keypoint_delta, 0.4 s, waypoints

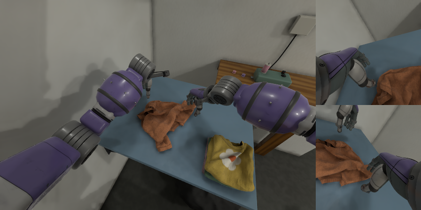R 157 475 411, -4 100 0, -25 -1 97, 52, tips 15 13 124, 21 80 125, 4 80 125, -13 81 122. L -51 451 498, 2 100 -1, 18 -1 -98, 52, tips 15 -13 124, 21 -80 125, 4 -81 125, -13 -81 122. Base. Head 8 48. Camera 545, 0 74 67, 100 0 0

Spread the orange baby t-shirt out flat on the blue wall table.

R488521486508501513483497494t500499500i500500500m500501500r500500500 L494518498532497512474501475t500500500i500500500m501500500r500500500 B500500500
